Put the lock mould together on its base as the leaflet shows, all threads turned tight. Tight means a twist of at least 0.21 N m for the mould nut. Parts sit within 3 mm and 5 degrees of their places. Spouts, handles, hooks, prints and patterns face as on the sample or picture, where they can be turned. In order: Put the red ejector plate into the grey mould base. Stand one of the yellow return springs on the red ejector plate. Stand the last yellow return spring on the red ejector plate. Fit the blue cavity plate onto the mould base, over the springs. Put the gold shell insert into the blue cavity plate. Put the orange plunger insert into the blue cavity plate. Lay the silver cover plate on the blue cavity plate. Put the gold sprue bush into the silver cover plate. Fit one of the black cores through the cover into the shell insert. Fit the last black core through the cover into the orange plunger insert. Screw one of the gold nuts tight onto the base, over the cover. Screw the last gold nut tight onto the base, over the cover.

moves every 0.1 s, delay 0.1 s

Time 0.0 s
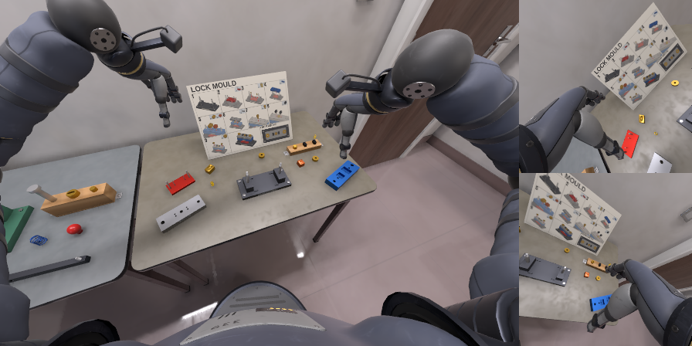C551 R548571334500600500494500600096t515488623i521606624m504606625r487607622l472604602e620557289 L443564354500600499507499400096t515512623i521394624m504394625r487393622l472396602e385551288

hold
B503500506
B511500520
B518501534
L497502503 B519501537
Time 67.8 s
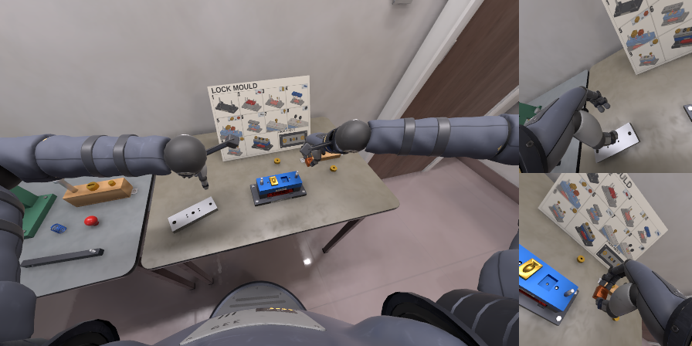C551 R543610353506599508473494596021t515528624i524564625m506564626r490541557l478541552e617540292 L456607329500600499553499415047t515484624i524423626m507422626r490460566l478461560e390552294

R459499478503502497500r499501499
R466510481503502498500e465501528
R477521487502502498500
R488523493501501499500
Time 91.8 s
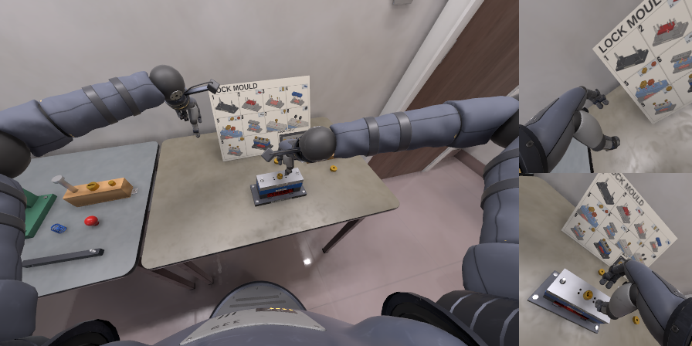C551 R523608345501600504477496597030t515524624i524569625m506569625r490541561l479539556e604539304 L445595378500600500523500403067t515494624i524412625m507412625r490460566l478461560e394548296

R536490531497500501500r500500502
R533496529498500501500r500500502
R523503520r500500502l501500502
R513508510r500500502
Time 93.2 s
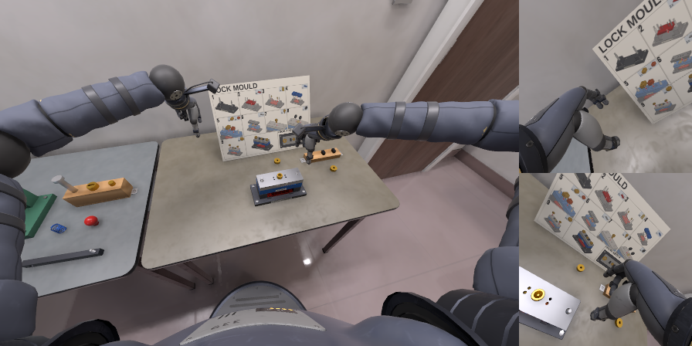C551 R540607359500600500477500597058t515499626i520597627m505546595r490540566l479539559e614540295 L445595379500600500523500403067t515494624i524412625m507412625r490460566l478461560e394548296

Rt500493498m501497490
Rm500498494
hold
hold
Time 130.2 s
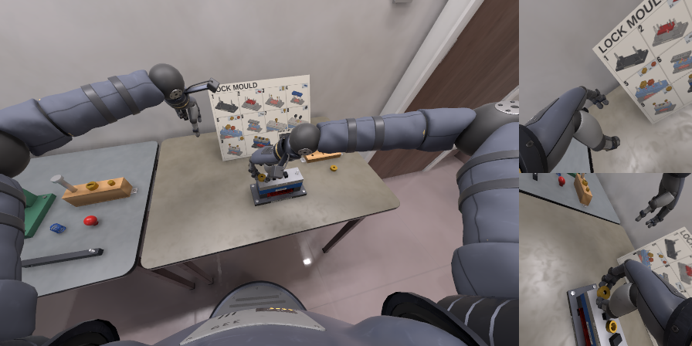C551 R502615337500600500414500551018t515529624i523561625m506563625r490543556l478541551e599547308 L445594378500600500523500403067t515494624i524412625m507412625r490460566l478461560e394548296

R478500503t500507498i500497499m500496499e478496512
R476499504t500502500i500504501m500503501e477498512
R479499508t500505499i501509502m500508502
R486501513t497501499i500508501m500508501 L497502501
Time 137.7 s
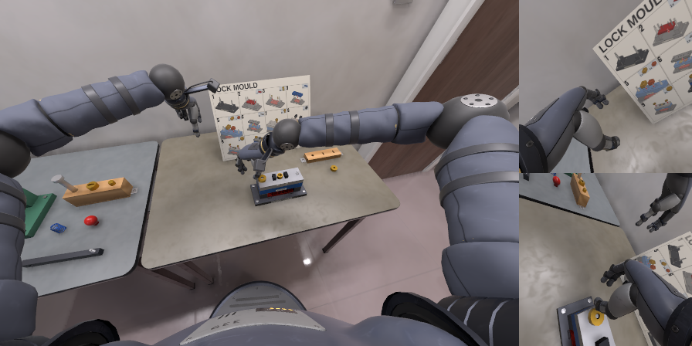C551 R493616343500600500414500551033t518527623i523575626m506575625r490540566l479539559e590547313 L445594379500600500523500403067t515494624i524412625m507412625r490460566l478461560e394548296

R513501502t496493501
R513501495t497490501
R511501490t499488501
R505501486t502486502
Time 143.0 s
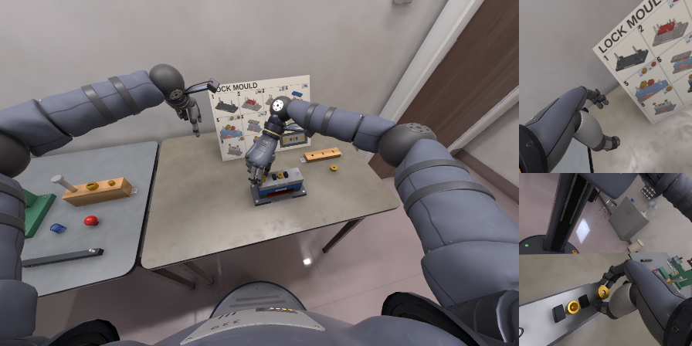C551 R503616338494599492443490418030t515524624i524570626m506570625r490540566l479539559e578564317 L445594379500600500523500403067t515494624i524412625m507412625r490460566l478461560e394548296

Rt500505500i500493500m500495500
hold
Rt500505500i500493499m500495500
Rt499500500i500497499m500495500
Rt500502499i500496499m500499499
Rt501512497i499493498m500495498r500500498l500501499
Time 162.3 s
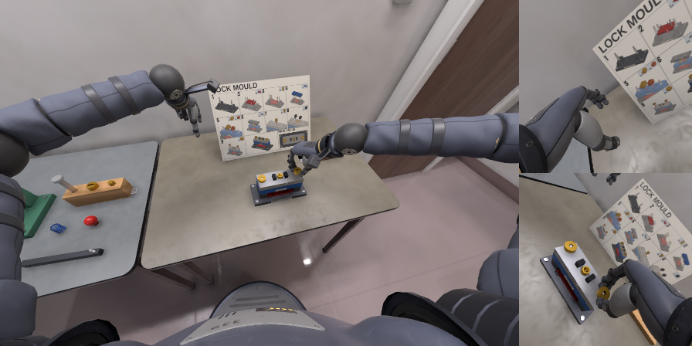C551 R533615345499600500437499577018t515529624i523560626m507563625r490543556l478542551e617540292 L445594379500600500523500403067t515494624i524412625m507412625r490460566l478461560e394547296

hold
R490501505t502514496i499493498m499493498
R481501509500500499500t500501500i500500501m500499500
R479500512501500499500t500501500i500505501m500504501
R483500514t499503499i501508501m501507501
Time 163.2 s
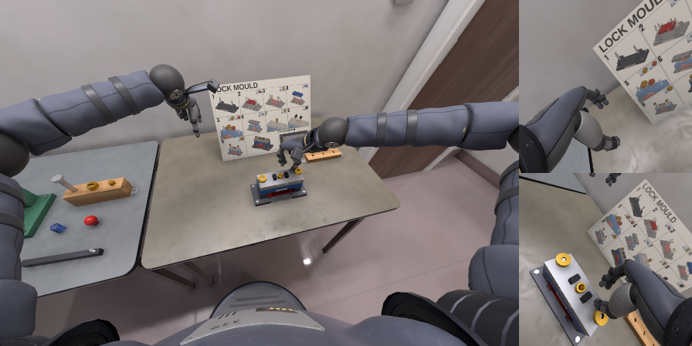C551 R526615351500600500437500578027t518525624i523566626m507568625r490542556l478542551e610540299 L445595378500600500523500403067t515494624i524412625m507412625r490460566l478461560e394547296

R514500505t494487500r500499504l501498505
R516501499t493486501i500501500r500500503l500500503
R515502491t494484501r500500502l500500502 L502499500
R511503486t497482501r500500502l500500502 L502499499
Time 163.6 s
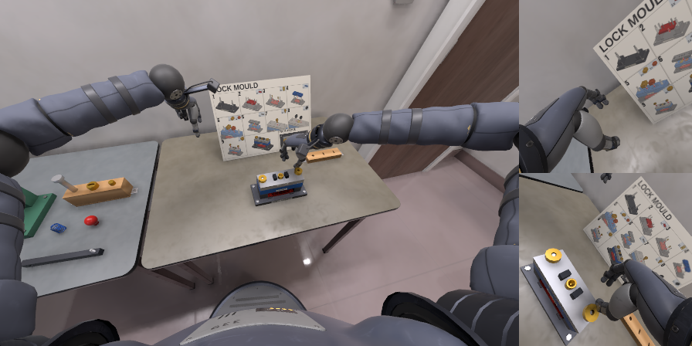C551 R530615354500600500437500578035t514525623i523576626m507575625r490540562l478540557e612540297 L445595378500600500523500403067t515494624i524412625m507412625r490460566l478461560e394547296

R502502484t502485501r500500502
R494500487t504494501r500500502
R489500492t504506501r500500502l501500501e495496504 L498500500
R488500496t503510500
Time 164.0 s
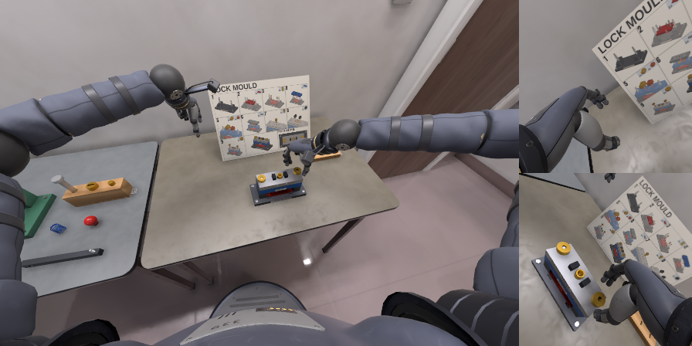C551 R531616349500600500437500578053t512507624i523575626m507575625r490540564l478540558e614541295 L445594379500600500523500403067t515494624i524412625m507412625r490460566l478461560e394547297

R488500502t502510500l500499501
R488499507t503511500l500499501
R493499513t502513499
R499500516t499514499
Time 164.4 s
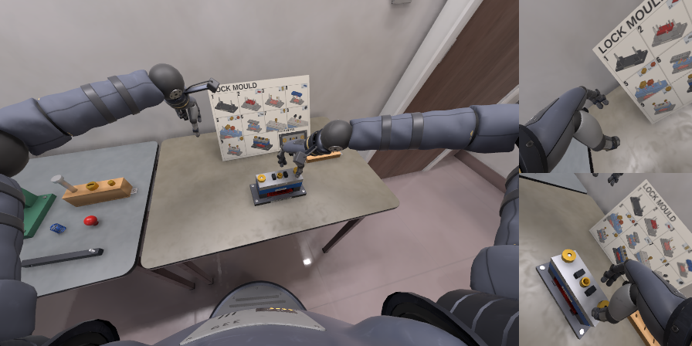C551 R526616348500600500437500578051t517509625i523575626m507575625r490540566l478539560e610540299 L445594379500600500523500403067t515494624i524412625m507412625r490460566l478461560e393547297

R506500515t495513499
R512500511t492507499
R515501505t491501500
R516501499t493496500
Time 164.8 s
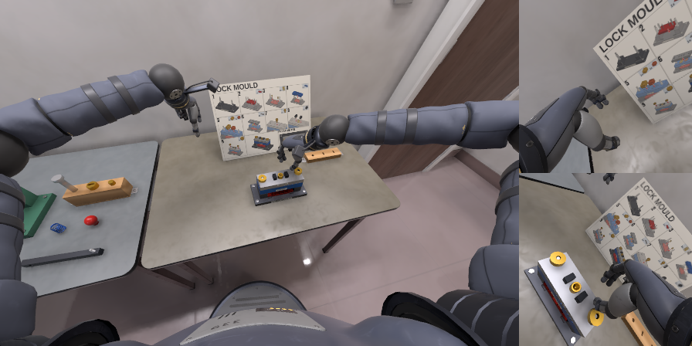C551 R527615353500600500437500578033t519528623i523575626m507575625r490540566l479539560e610539299 L445594379500600500523500403067t515494624i524412625m507412625r490460566l478461560e394547296

R513501492t495492501
R508502488t497489501
R502502486t501486502
R496501485t504486502
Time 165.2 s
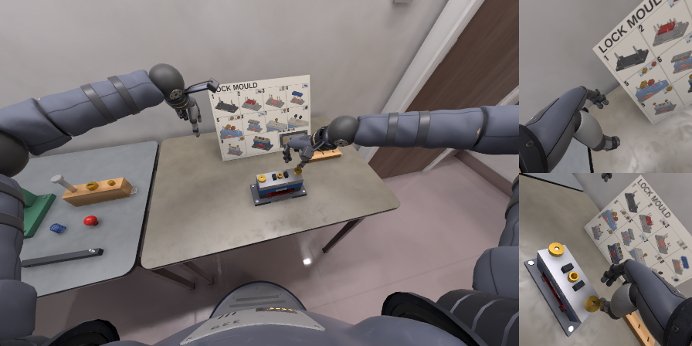C551 R532615351500600500437499578032t509529622i523575626m507575625r490540566l479539560e614540295 L445594378500600500523500403067t515494624i524412625m507412625r490460566l478461560e394547296

R490501488t508488502e495498504
R486500494t511495501
R485500502t511501501
R487500508t508506500
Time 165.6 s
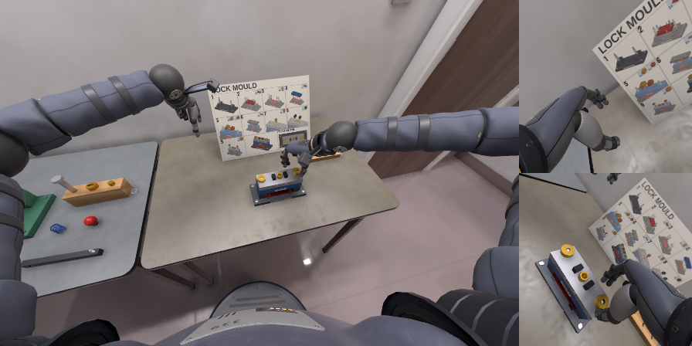C551 R529616348500600500437500578051t511509624i523575626m507575625r490540566l479539560e613540296 L445594379500600500523500403067t515494624i524412625m507412625r490460566l478461560e393547296

R493500512t505509500
R499499514t501512500
R506499514t497512500
R511500511t495511499
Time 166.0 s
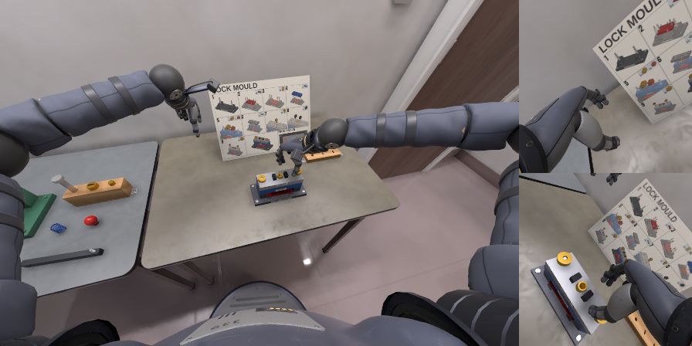C551 R526616351500600500437500578049t524512625i523575626m507575625r490540566l479539560e609540300 L445594379500600500523500403067t515494624i524412625m507412625r490460566l478461560e394547296

R516501506t490506499
R517502500t491500500
R514502493t489493501
R510502487t491488502
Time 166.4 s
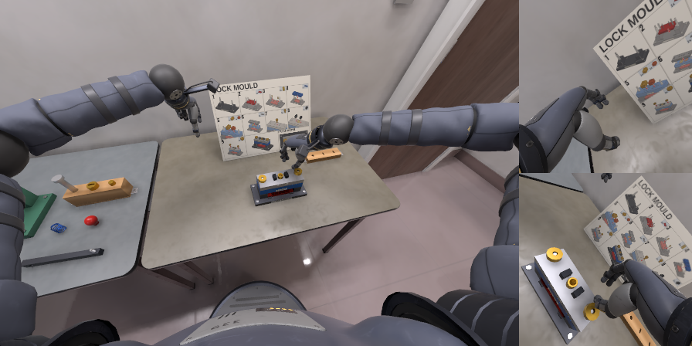C551 R530615354500600500437500578029t520531622i523575626m507575625r490540566l479539560e612540297 L445595378500600500523500403067t515494624i524412625m507412625r490460566l478461560e394547296

R503503484t494483502
R497503484t499480503
R490503488t504481503e497498503
R486501493t509488502
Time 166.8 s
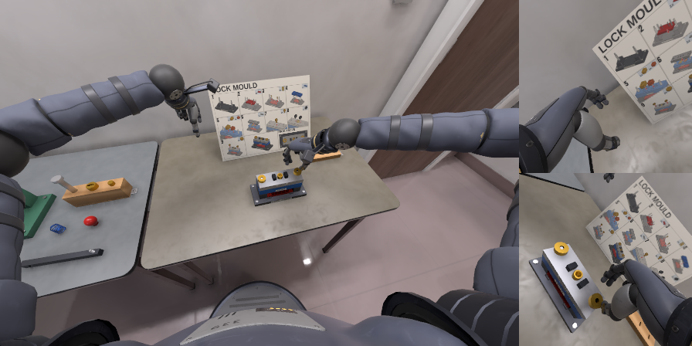C551 R531616349500600500437500578039t503522623i523575626m507575625r490540566l479539560e614541295 L445595378500600500523500403067t515494624i524412625m507412625r490460566l478461560e393547296

R485500501t512496501
R487500508t512503501
R494500512t509509501
R499499514t505513500
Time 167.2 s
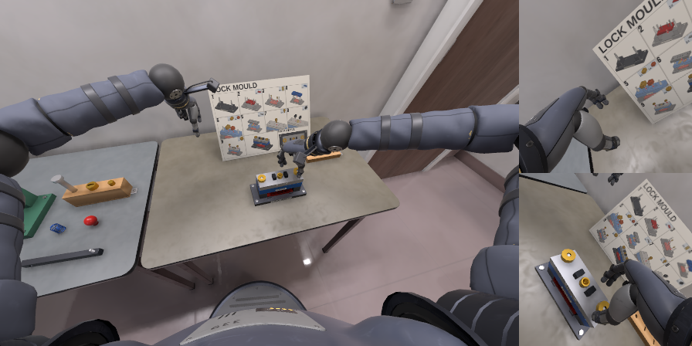C551 R526616349500600500437500578057t515503624i523575626m507575625r490540566l479539560e611540299 L445594379500600500523500403067t515494624i524412625m507412625r490460566l478461560e394547296

R506499514t499515500
R511500512t496516499
R515500507t493513499
R518501501t489506500
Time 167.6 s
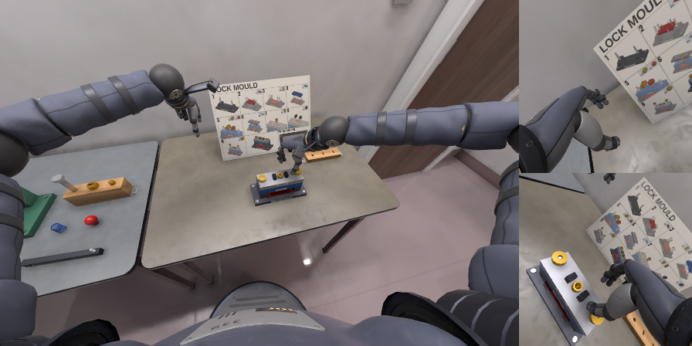C551 R527616353500600500437500578042t529518624i523575626m507575625r490540566l479539560e610540299 L445594379500600500523500403067t515494624i524412625m507412625r490460566l478461560e394547297

R515502494t489498501
R510503489t487490502
R507503490t487484502 L501499499
Rt489477504
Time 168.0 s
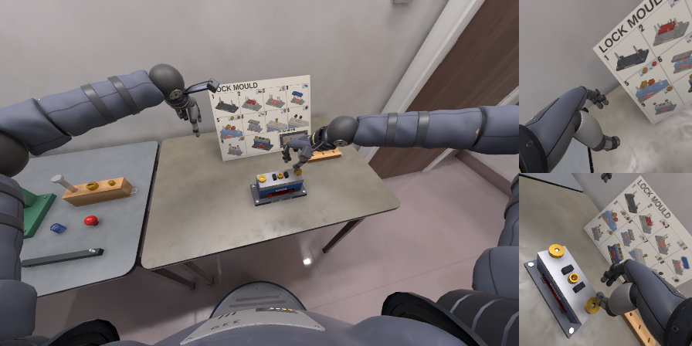C551 R531615352499600501437499578022t519538620i523575626m507575625r490540566l479539560e614540295 L445594378500600500523500403067t515494624i524412625m507412625r490460566l478461560e394547296

Rt494473504 L502499499
R501503496t500477502 L501499499
Rt504485501 L499500500
Rt506501500
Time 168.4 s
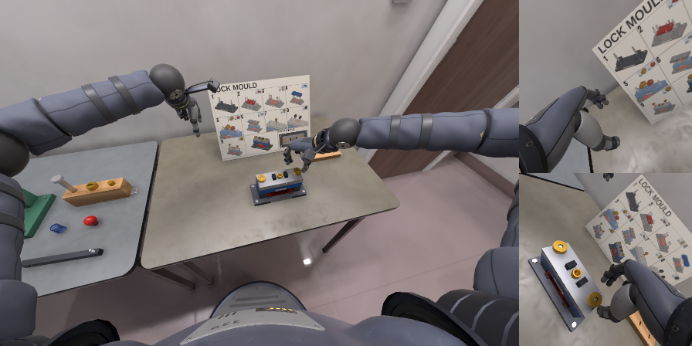C551 R532616350500600500437500578047t507513624i523575626m507575625r490540566l479539560e614541295 L445594379500600500523500403067t515494624i524412625m507412625r490460566l478461560e394547296

Rt506508500
Rt505510500
Rt503507500
Rt503507500
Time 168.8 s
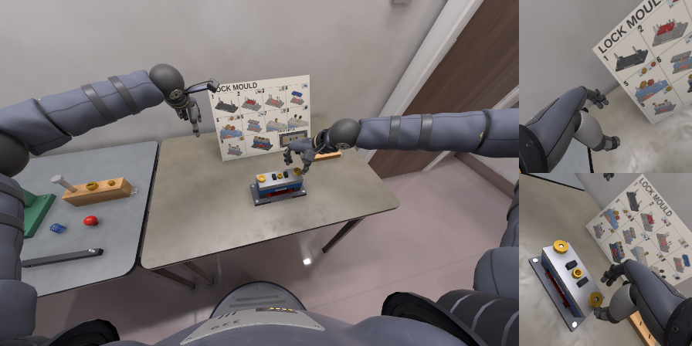C551 R532616350500600500437500578047t513513624i523575626m507575625r490540566l479539560e614541295 L445594379500600500523500403067t515494624i524412625m507412625r490460566l478461560e394547296

R498499499t503507500e498496501
R496499496t503508500
R493500492t504508500
R489500492t506508500
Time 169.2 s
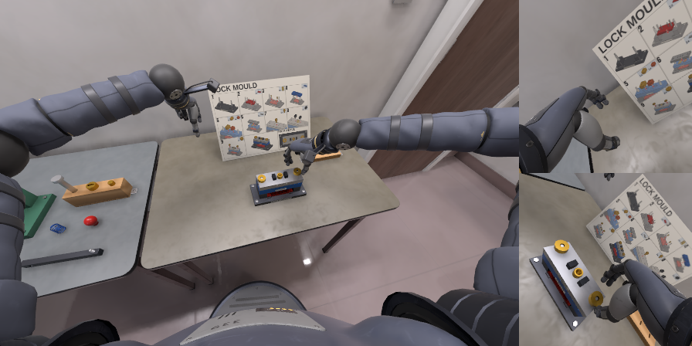C551 R532616349500600500437500578045t512515625i523575626m507575625r490540566l479539560e614540295 L445594379500600500523500403067t515494624i524412625m507412625r490460566l478461560e394547296

R485499495t508509499
R484499502t508511499
R486500509t505513499
R493500513t500512499
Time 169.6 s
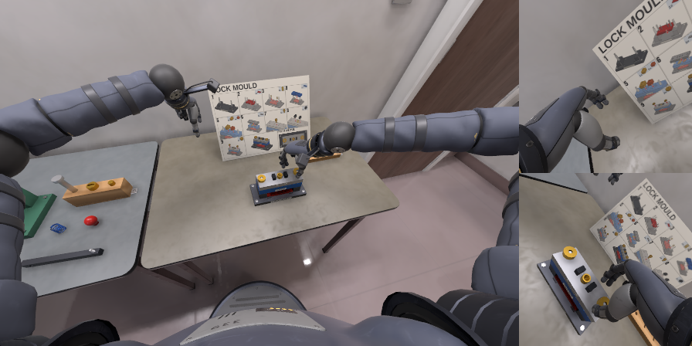C551 R527616348500600500437500577045t519515625i523575626m507575625r490540566l479539560e612540297 L445594379500600500523500403067t515494624i524412625m507412625r490460566l478461560e394547297

R499499514t497508499
R505499512t497502499
R509500509t496498500
R512500504t497493501
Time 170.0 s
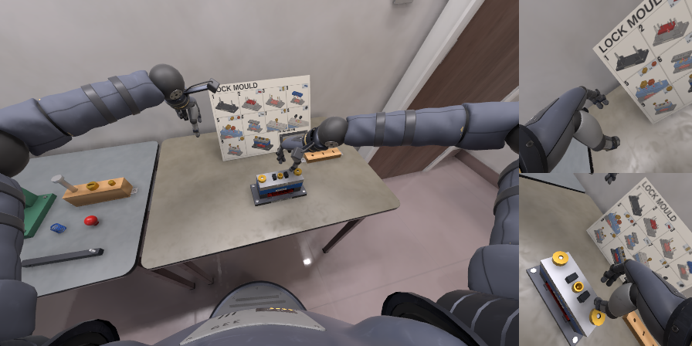C551 R527616353500600500437500578033t518527624i523575626m507575625r490540566l479539560e609540299 L445594379500600500523500403067t515494624i524412625m507412625r490460566l478461560e394547296

R513501499t496490501
R512501493t496488501e508498492
R509502488t498486501
R503502485t501485502
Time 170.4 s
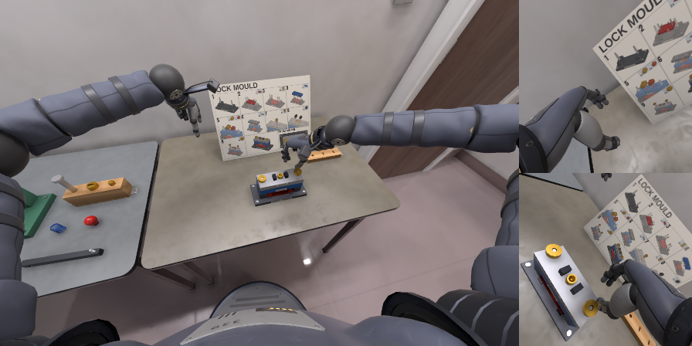C551 R531616353500600500437500578033t513528623i523575626m507575625r490540566l479539560e612540296 L445595378500600500523500403067t515494624i524412625m507412625r490460566l478461560e394547296

R497501485t504487502
R491500488t506492501
R487500492t507498500
R486500498t504502500
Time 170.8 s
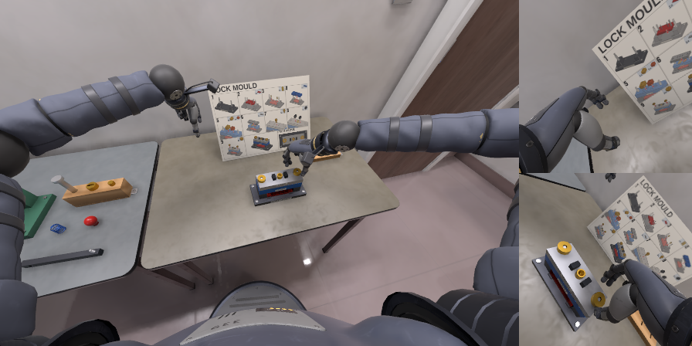C551 R531616348500600500437500578050t513510625i523575626m507575625r490540566l479539560e614540295 L445595379500600500523500403067t515494624i524412625m507412625r490460566l478461560e394548296

R488500503t503505500
R490500500t501506500
R492500494t500509500
R501500490t498507500
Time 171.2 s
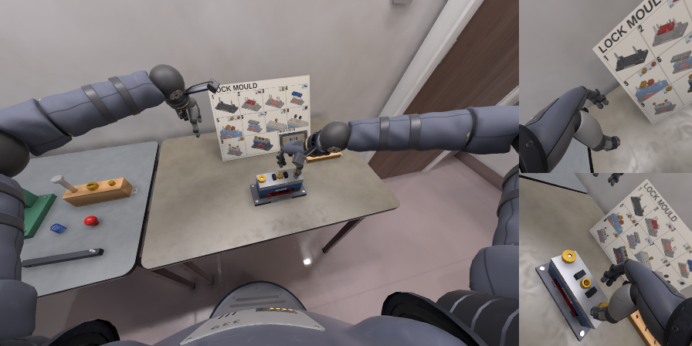C551 R526616348500600500437500578049t518512625i523575626m507575625r490540566l479539560e611540298 L445595379500600500523500403067t515494624i524412625m507412625r490460566l478461560e394548296

R511499490t498504500
R517498494
R518498499t499504500i500495500m500496500e512496487
R514496501t499501500i500498500m500499500
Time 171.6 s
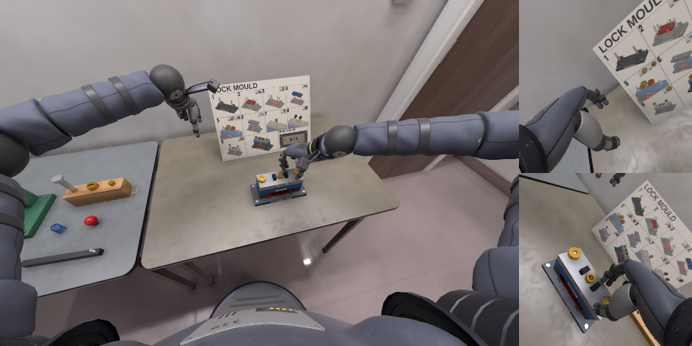C551 R529616344500600500437500578042t516518625i523575626m507575625r490540566l479539560e614541295 L445595379500600500523500403067t515494624i524412625m507412625r490460566l478461560e394548296

R510495501499498499500t500508499i500496499m499496499r500500499l500500499
R505496500499488499500t500504500i500497500m500497500r500500501l501500500e500490497
R502499500500478500500t500508498i500495499m500496499r500501500l500500499e498489499
R501500501500473500500t501516496i499490498m500492498r500501498l500501498e501504500
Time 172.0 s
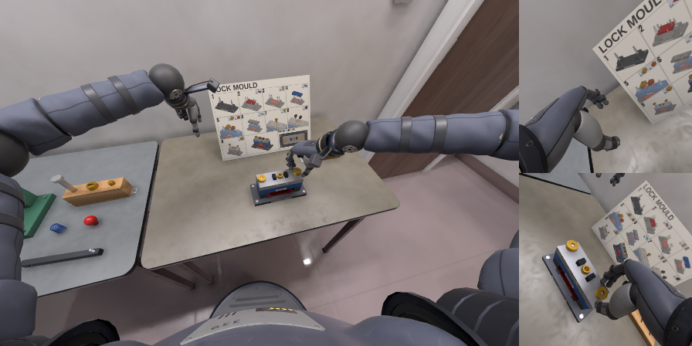C551 R534614344501600499431501572032t515524624i523571625m506571625r490540565l479539559e617538291 L445594379500600500523500403067t515494624i524412625m507412625r490460566l478461560e394547296

R500500501500471500500t500499500i500501500m500500501r500501500l500501500e504523501
R500500500500470501500i501503501m500502501r500500501l500500501e504531502
R500500500500468501500t499490502i501505501
R500500500500464500500
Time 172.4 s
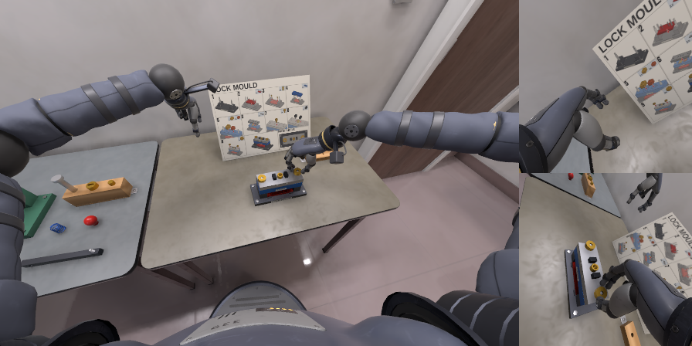C551 R534614345500600500407501537026t516527624i523568625m506569625r490541565l479540559e618545292 L445594379500600500523500403067t515494624i524412625m507412625r490460566l478461560e394547296

R499500500501460500500t500499500
R499500500501459500500
R500500500500459500500t500501500
R500500500500459500500e473505523
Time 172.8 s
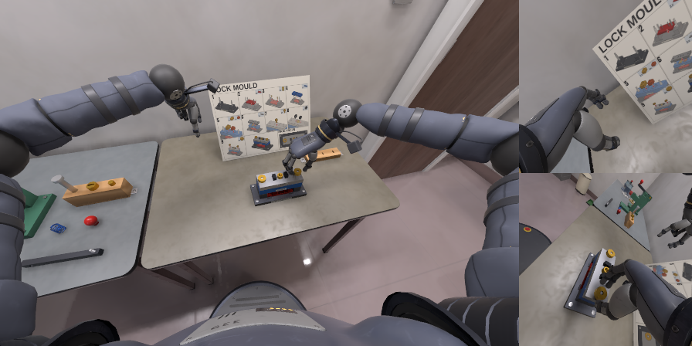C551 R534614345500600500402500481032t515523624i524570625m506570625r490541566l478539560e612552298 L445595379500600500523500403067t515494624i524412625m507412625r490460566l478461560e394547296

R500500500500460500500
R500500500500460500500e469500522
R500501500499467500500
R500502500497483502500
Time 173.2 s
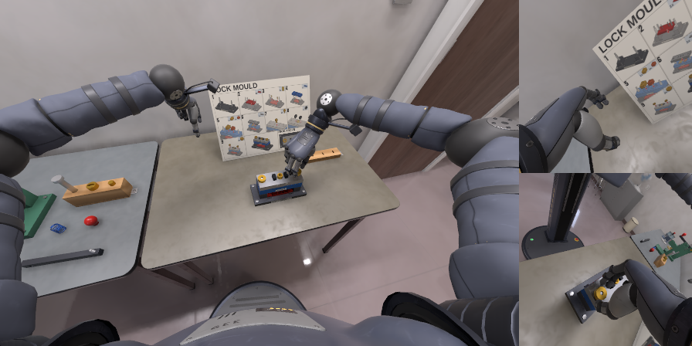C551 R534614345499600500431500427031t515524624i524570625m506570625r490541566l478539560e599554308 L445595379500600500523500403067t515494624i524412625m507412625r490460566l478461560e394547296

R501504500495496503500
R502504500495500503500
R501503501496500503500
hold
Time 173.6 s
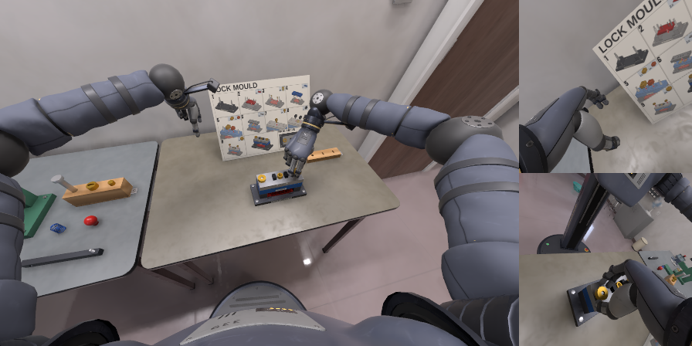C551 R534615345496600494443492418031t515524624i524570625m506570625r490541566l478539560e595556311 L445594379500600500523500403067t515494624i524412625m507412625r490460566l478461560e394547296

hold
hold
hold
Rt500505500i500496500m500495500
R500501500
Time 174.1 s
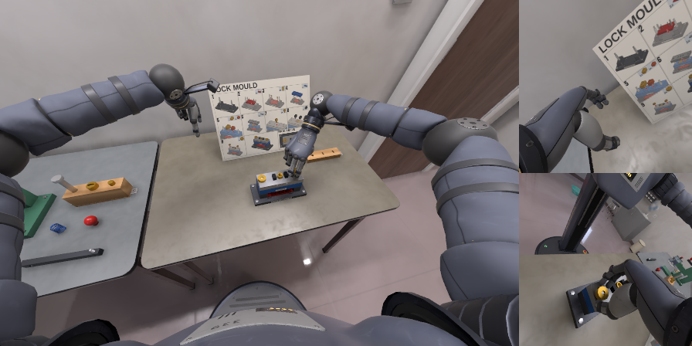C551 R534616345494599492443490418031t515524624i524570625m506570625r490541566l478539560e594557311 L445594379500600500523500403067t515494624i524412625m507412625r490460566l478461560e394547296

Ri500495500m500495500
Rt500499500i500495500m500495500
Ri500495500m500499500
Ri500495500
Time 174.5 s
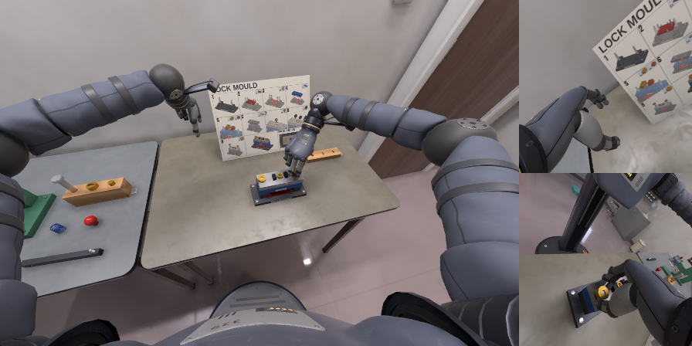C551 R534616345494600492443490418023t515527625i524564625m506565626r490541566l478539560e594557311 L445594379500600500523500403067t515494624i524412625m507412625r490460566l478461560e394547296

Rt500505499i499499499m500498499
Rt501513497i499495498m500493498r500500498l501500498
Rt501514497r500500497
Rt501514496i499493498m499492497l501500497
Rt501515496i499493498r500500497
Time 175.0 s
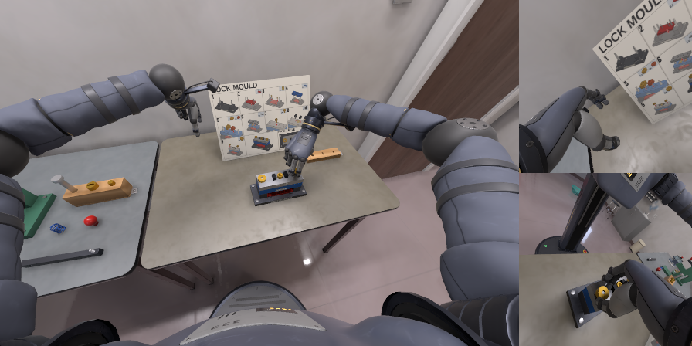C551 R534616345494600492443490418020t515528624i524562625m507564625r490540564l479539557e594557311 L445594379500600500523500403067t515494624i524412625m507412625r490460566l478461560e394547296

Ri498492498m499491497r500500497l501500497
R500500500500508500500t501516496r500500497
R500500500500523500500m500491496r500500497l500500498
R501500500500535500500t501518495i499490497m500490496r500500497l500500498e533498479
R501500499500539500500t501519494l500500498
